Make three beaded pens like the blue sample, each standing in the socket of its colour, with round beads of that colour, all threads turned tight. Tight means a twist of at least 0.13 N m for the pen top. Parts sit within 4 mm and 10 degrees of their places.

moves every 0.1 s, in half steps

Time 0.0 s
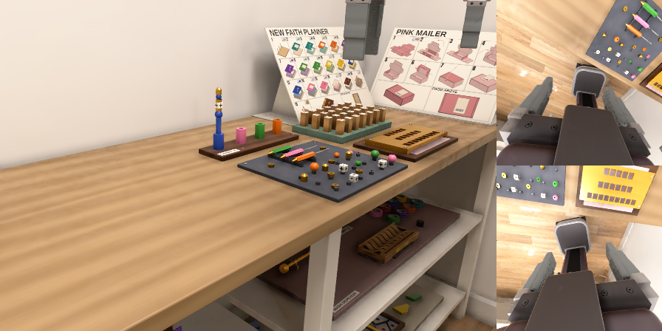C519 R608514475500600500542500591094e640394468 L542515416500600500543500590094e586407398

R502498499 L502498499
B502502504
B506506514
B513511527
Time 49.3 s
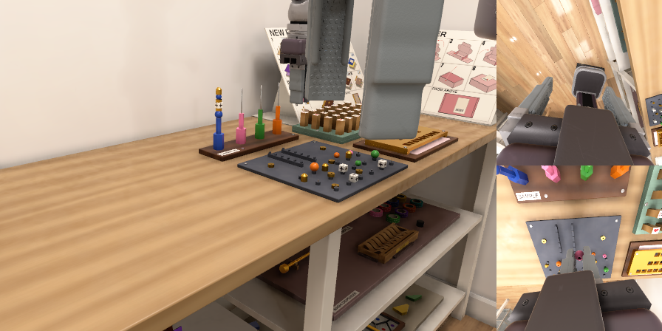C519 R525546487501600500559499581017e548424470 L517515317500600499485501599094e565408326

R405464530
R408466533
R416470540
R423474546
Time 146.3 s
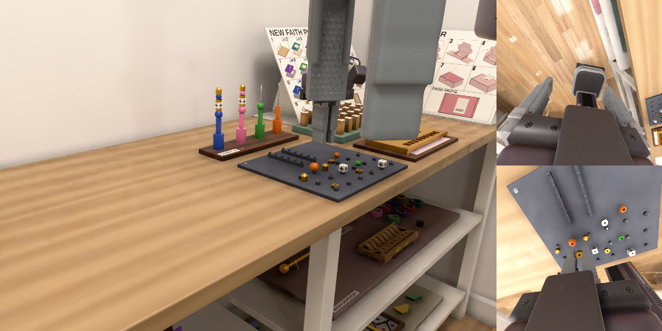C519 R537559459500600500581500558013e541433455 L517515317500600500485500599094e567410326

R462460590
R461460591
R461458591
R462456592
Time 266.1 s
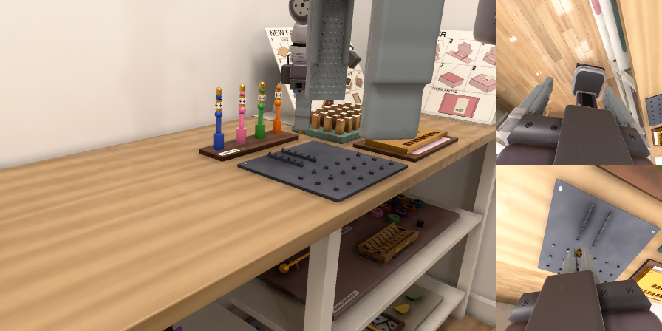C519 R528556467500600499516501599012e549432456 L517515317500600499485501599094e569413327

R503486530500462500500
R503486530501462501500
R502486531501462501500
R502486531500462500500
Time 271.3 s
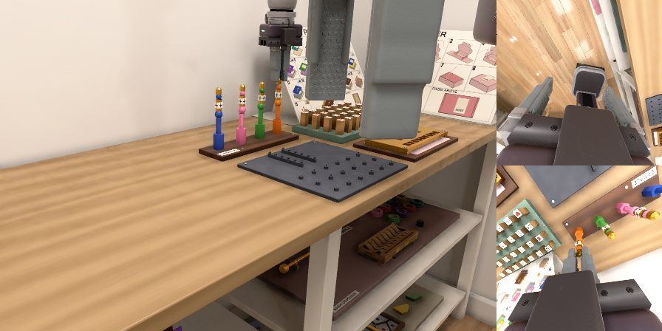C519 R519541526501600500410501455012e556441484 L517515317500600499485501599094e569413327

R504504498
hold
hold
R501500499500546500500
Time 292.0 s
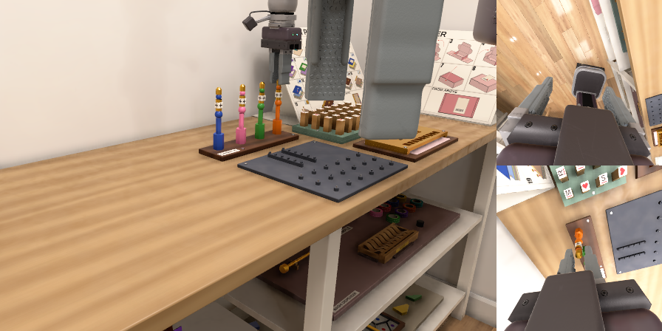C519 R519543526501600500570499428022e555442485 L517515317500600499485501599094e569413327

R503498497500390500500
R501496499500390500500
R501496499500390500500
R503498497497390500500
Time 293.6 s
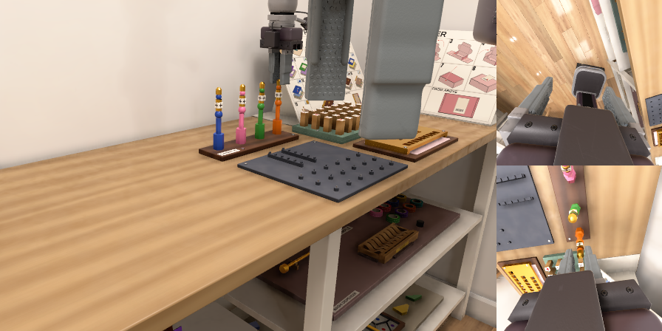C519 R520543525501600501419500559022e555441484 L517515317500600499485501599094e569413327

R501496499497392500500
R501498499500392500500
R501498499500390500500
R501498499500396500500
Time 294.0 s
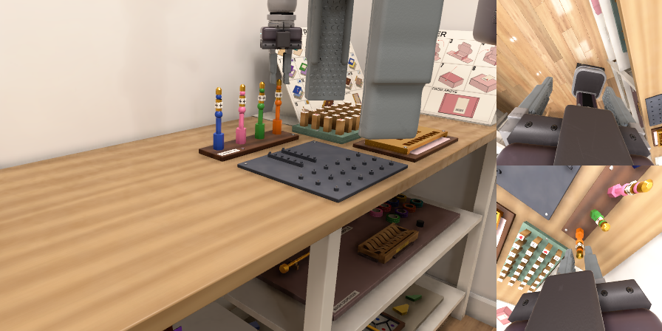C519 R519543525501600500402501481022e555442484 L517515317500600499485501599094e569413327

R504498498499436501500
hold
R503496500500498500500
R501496499
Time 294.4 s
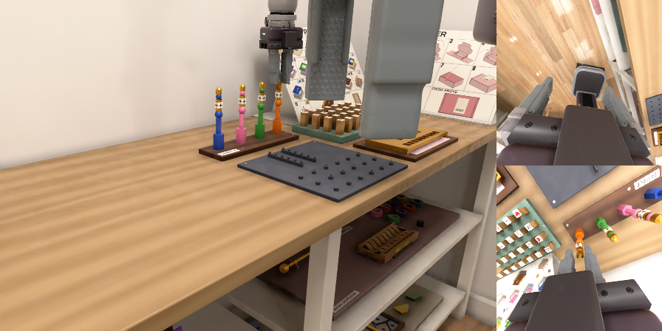C519 R520543526501600500411501454022e555441485 L517515317500600499485501599094e569413327

R501498499501500501487
hold
hold
hold
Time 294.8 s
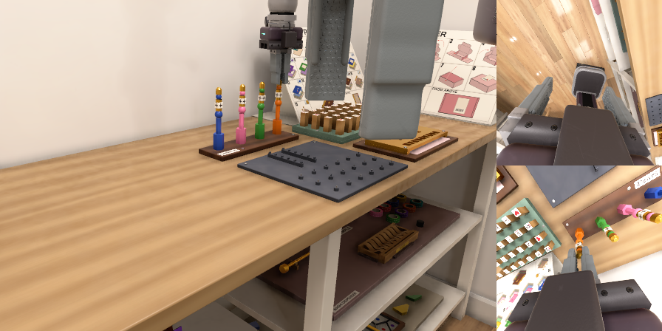C519 R519543526501600500411501454012e555441485 L517515317500600499485501599094e569413327

R503496497500508500500
R503496497500546500496
R501498499500586500500
R501498499500606500500
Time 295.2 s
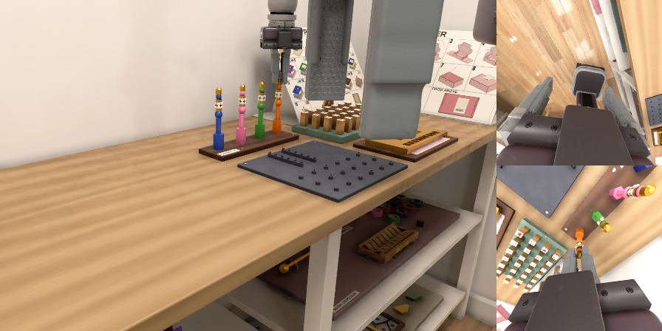C519 R519543525501600500400501495012e555441485 L517515317500600499485501599094e569413327

R503498497501610499500
R503498497501612499500
R503498500501610499500
R503498500501610499500
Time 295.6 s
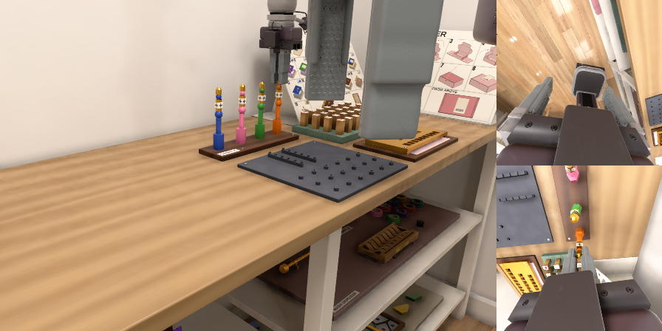C519 R519543526501600500429501571012e555442485 L517515317500600499485501599094e569413327

R504498498503610500500
R503496497503610500500
R503496497500610500500
R501496499500610500500
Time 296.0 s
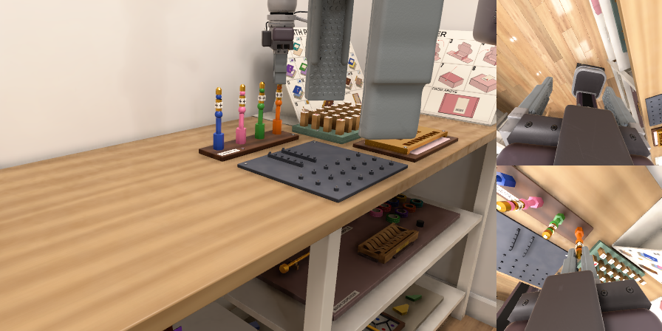C519 R519543525501600500504500600012e555442485 L517515317500600499485501599094e569413327

R501498499501610501500
R503498497503610500500
R504496498501610499500
R503496500500612500500
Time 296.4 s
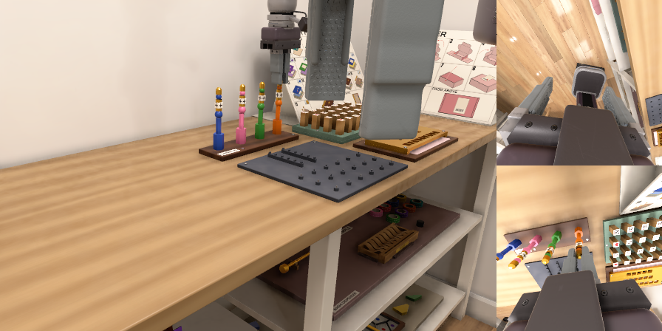C519 R520543525501600499577499564012e555442485 L517515317500600499485501599094e569413327

R501496499501610501500
R501498499503610500500
R501498499503610500500
R503498497501612501500
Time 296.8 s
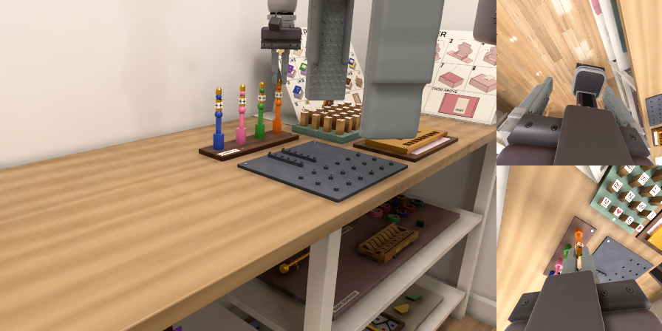C519 R519543525501600500599499487012e555442485 L517515317500600499485501599094e569413327

R503496497500610500500
R503496500500608500500
R503496500501610499500
R503498497503610500500
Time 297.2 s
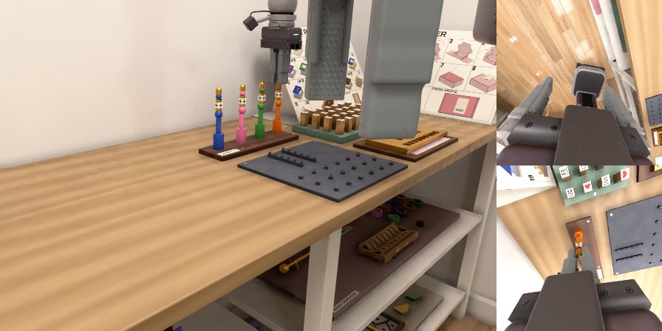C519 R519543526501600500557499418012e555442485 L517515317500600499485501599094e569413327

R503498497503610500500
R503496497500610500500
R501496499500610500500
R501496499503610500500
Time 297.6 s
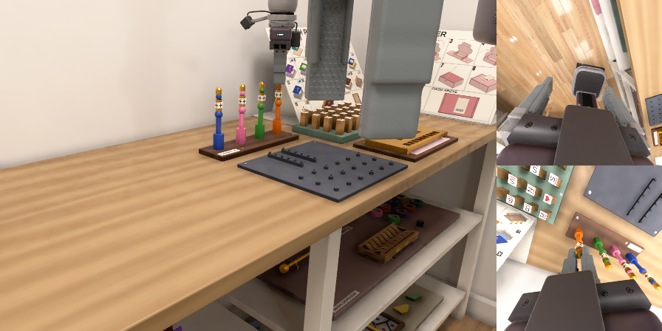C519 R519543525501600500478500402012e555441485 L517515317500600499485501599094e569413327

R501498499503604500500
R504498498500564500500
R504496498500522500500
hold
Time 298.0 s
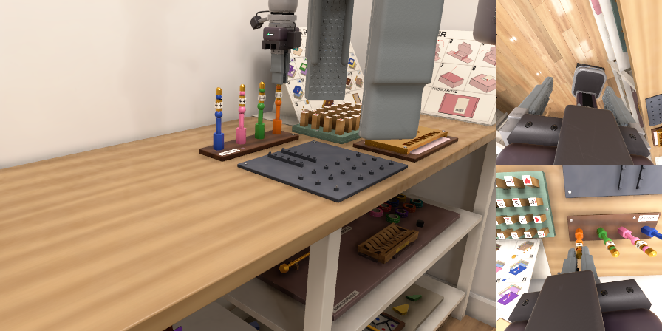C519 R520543525501600500443500418012e555441485 L517515317500600499485501599094e569413327

hold
R501498499500500500510
hold
hold
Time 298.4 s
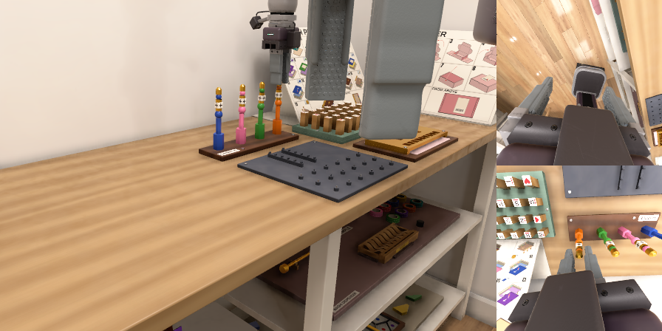C519 R519543525501600500442500418022e555442485 L517515317500600499485501599094e569413327

hold
R501496499500492500500
R501496499500454500500
R501498499500414500500
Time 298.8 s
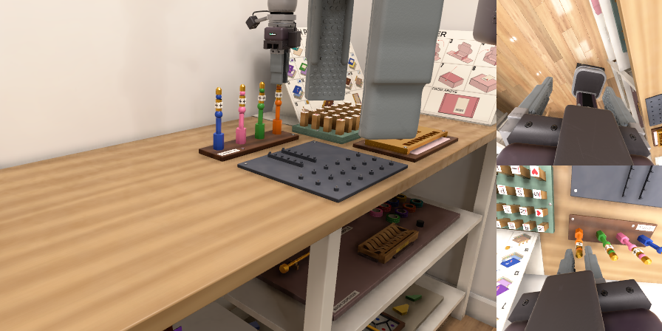C519 R519543525501600500463500407022e555441485 L517515317500600499485501599094e569413327

R504498498500394500500
R504498498499388501500
R501496499499390501500
R501496499499392501500
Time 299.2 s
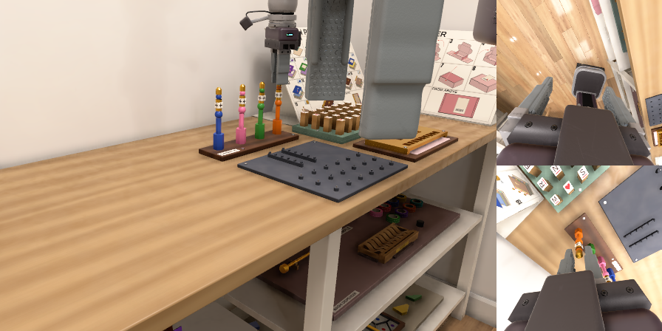C519 R519543525500600500543500410022e555441485 L517515317500600499485501599094e569413327

R501498499500390500500
R503498497500390500500
R503498497497392500500
R503496500497392500500
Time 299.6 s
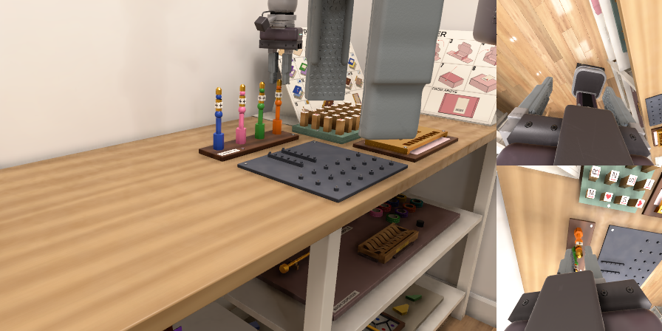C519 R519543525501600500592499460022e555441485 L517515317500600499485501599094e569413327

R503498500500390500500
R501498499500390500500
R501496499499390501500
R501496499497390500500
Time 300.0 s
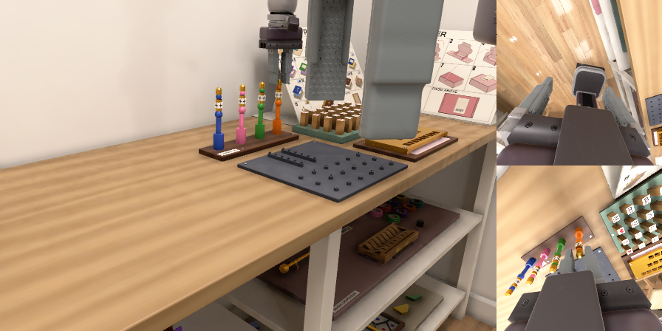C519 R519543526501600499587500550022e555442485 L517515317500600499485501599094e569413327

R503498497500390500500
R503498497500390500500
R501496499500390500500
R501496499500390500500
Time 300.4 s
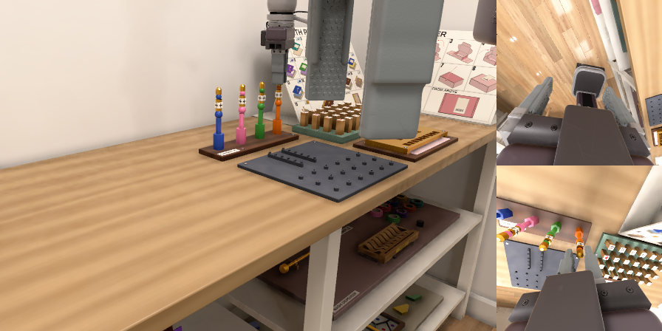C519 R519543525501600500521500598022e555442485 L517515317500600499485501599094e569413327

R503498500499392501500
R503498500497392500500
R501498499499390499500
R501498499500390500500
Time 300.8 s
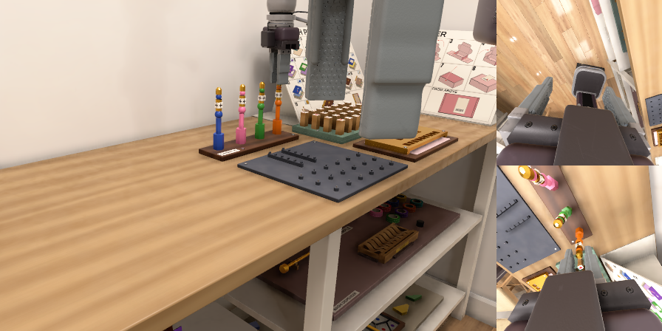C519 R519543526502600500443501582022e555442485 L517515317500600499485501599094e569413327

R503498497499390501500
R503496497499390501500
R503496500500390500500
R503498500500390500500
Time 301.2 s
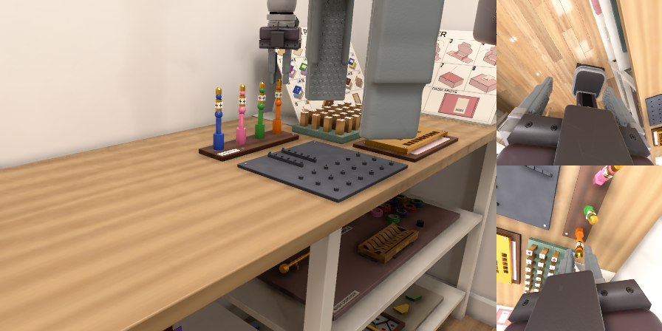C519 R519543526502600500401501514022e555442485 L517515317500600499485501599094e569413327

R501498499499390501500
R501498499499398501500
R501496499500438500500
R503496497500476500500
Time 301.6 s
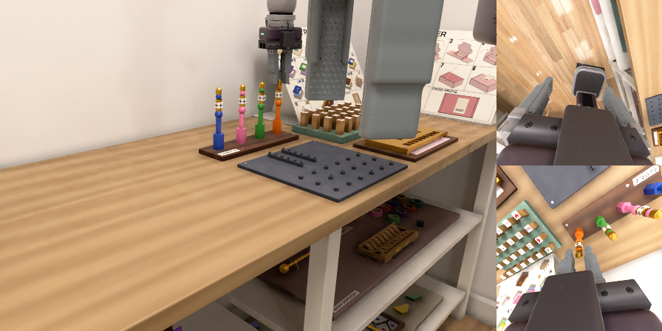C519 R519543526501600500410501456022e555442485 L517515317500600499485501599094e569413327

hold
hold
R503498500500502500478
hold
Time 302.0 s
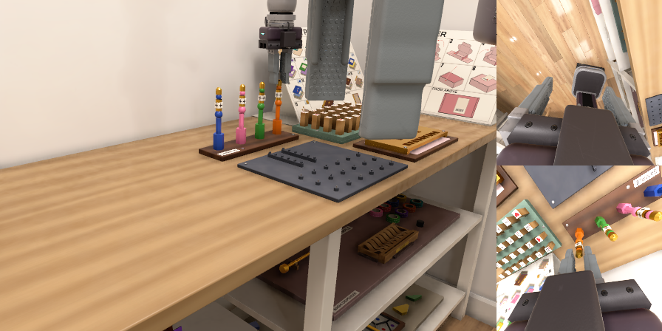C519 R519543526501600500410501456012e555442485 L517515317500600499485501599094e569413327

R501498499
hold
R501498499501506501500
R501498499501542501500
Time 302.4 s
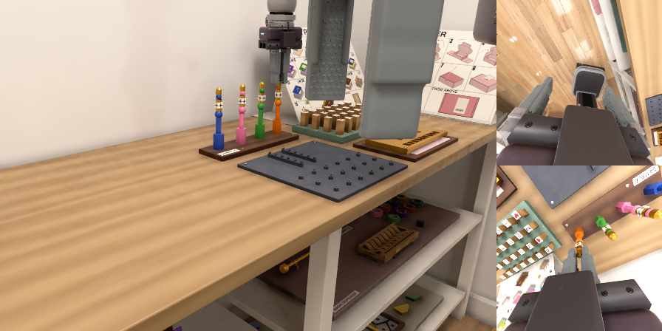C519 R519543526501600500408501461012e555442485 L517515317500600499485501599094e569413327

R501498499501578501500
R501498499501596501500
R501498499500598500500
R501498499501600499500
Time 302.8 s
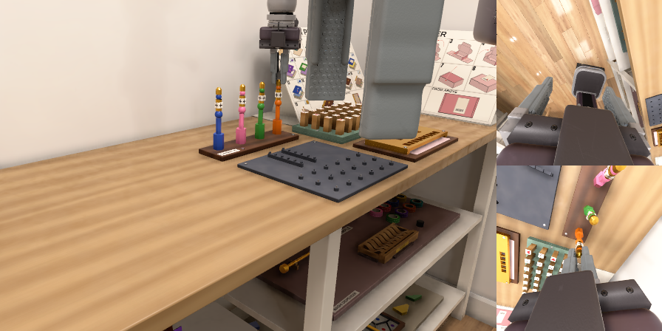C519 R519543526501600500405501530012e555442485 L517515317500600499485501599094e569413327

R503498500503600500500
R504498498503600500500
R503498497501598501500
R501498499501600501500
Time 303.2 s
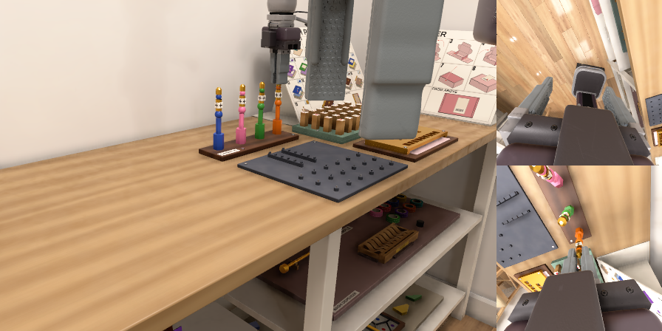C519 R519543526501600500451500587012e555442485 L517515317500600499485501599094e569413327

R501498499500600500500
R501498499500598500500
R501498499501598499500
R501498499503600500500
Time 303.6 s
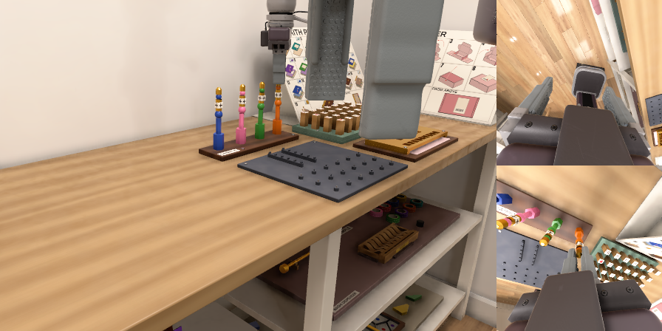C519 R519543526502600500523500597012e555442485 L517515317500600499485501599094e569413327

R504498498501592501500
R504498498500558500500
R501498499500520500500
hold
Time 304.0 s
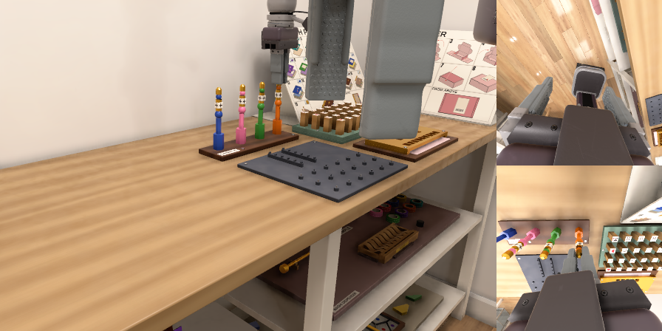C519 R519543526501600500555499583012e555442485 L517515317500600499485501599094e569413327

hold
R505498494506500503500
R508498488510508507500
R508498488506540505500
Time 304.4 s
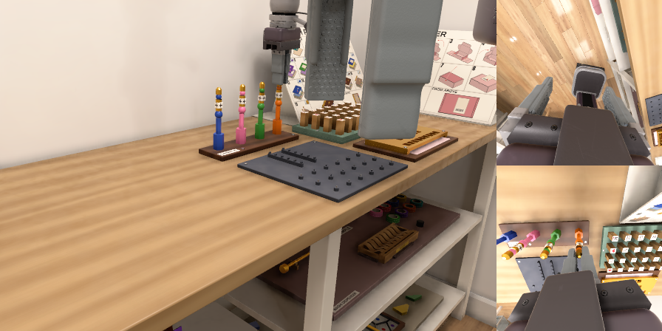C519 R520543525499600504557497582012e555439483 L517515317500600499485501599094e569413327

R505498491500574503500
R504498493497592503500
R505498494499596504500
R505498494499596504500
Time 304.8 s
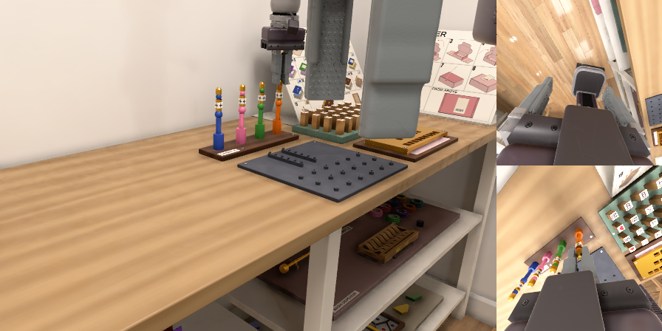C519 R520543524498600505597500525012e555438483 L517515317500600499485501599094e569413327

R505498494496596504500
R504498496496596504500
R504498496499596504500
R504498496499598504500
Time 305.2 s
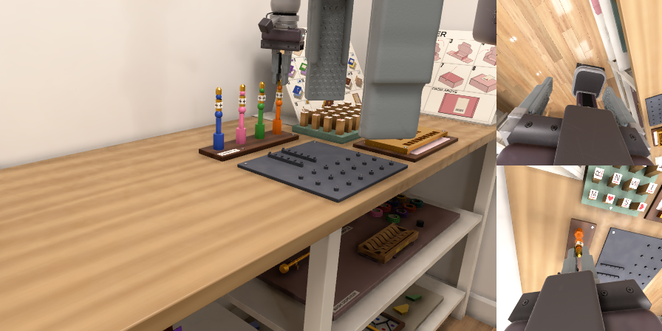C519 R520543524498600505590504456012e556438483 L517515317500600499485501599094e569413327

R504498496496598504500
R505498494496596504500
R505498494499598504500
R507498495497596503500
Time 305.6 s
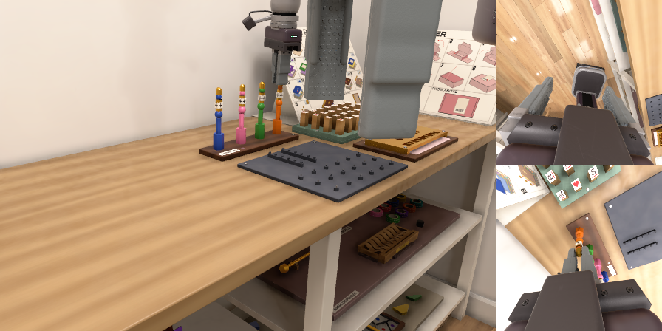C519 R519543525498600505539506408012e556438483 L517515317500600499485501599094e569413327

R507498495496590502500
R503498500494558497500
R502498504491522495500
R501498501493506496500
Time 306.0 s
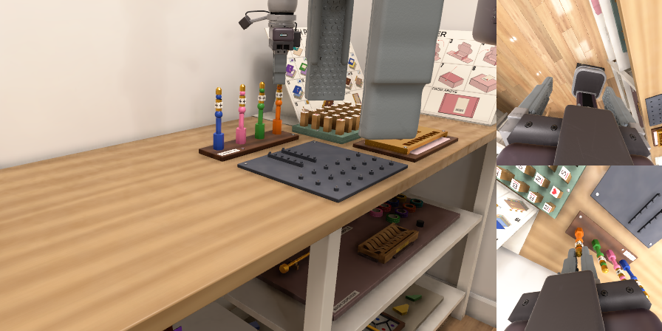C519 R519543526500600501506501400012e555441484 L517515317500600499485501599094e569413326

R503498500
hold
hold
R504498498499488499500
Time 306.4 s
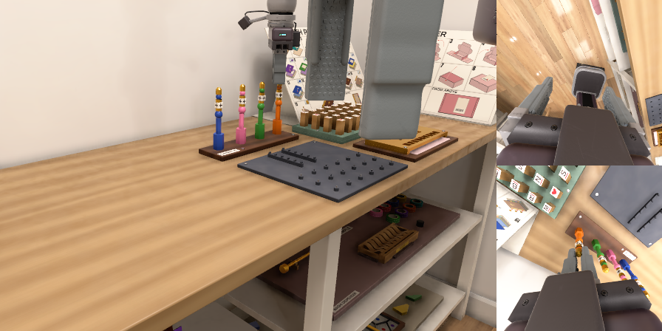C519 R519543526501600500507500400012e555442484 L517515317500600499485501599094e569413327

R504498498499476499500
R504498498499470501500
R503498497499470501500
R501498499500472500500
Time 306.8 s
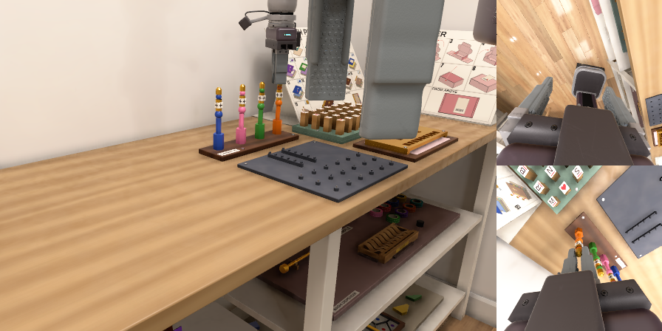C519 R519543526501600500528500404012e555442485 L517515317500600499485501599094e569413327

R501498499500474500510
R501498499500484500500
R501498499500494500500
hold
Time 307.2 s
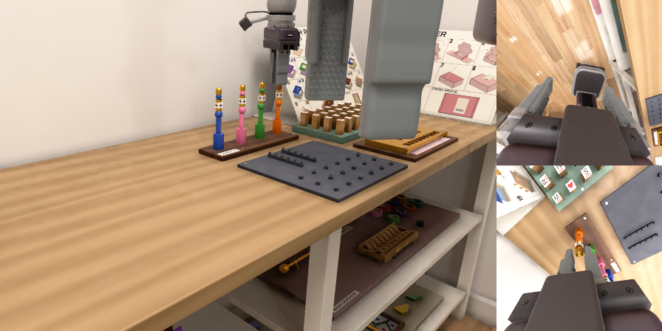C519 R519543526501600500538500407022e555442485 L517515317500600499485501599094e569413327

hold
hold
R503478497
R506462497500498500538
R514460488500490500500
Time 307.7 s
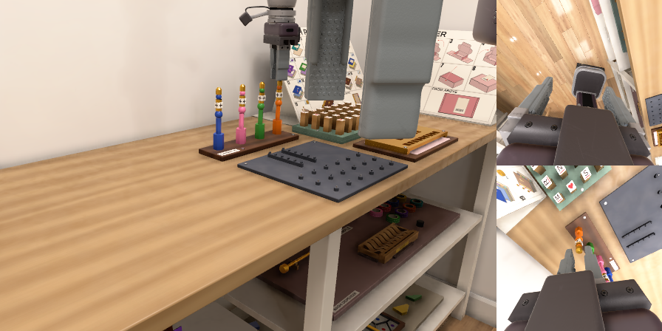C519 R519539526501600500538500408033e555439484 L517515317500600499485501599094e569413327

R522470479500480500500
R528476472500470500500
R534480469500464500500
R535482467497462500500
